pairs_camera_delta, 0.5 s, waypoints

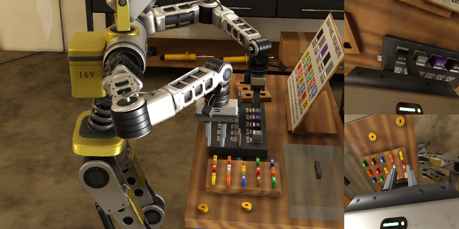R 119 74 1530, 1 89 45, -99 -4 10, 26. L 290 -38 1932, 1 89 46, -11 46 -88, 27. Base. Camera 913, 0 -89 -46

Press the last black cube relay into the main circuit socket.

R: position x=+0 y=+0 z=+0 | L: position x=+0 y=+12 z=+6 rotation rx=+0.0 ry=+0.0 rz=+0.1 grip=-26 | base forward=+0 left=+0 turn_left=+0.0
